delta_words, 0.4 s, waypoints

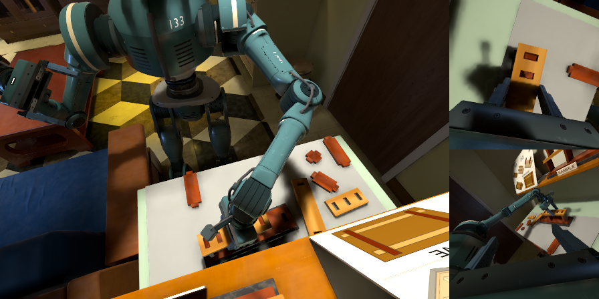R -397 299 376, 95 22 -22, -29 41 -86, 110. L -31 577 125, -28 95 -11, -35 0 94, 56. Base. Camera 705, -6 82 57, 100 7 0

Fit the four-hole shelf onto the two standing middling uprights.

R near 1 L down 12 away 1 tipaway 0 close 10
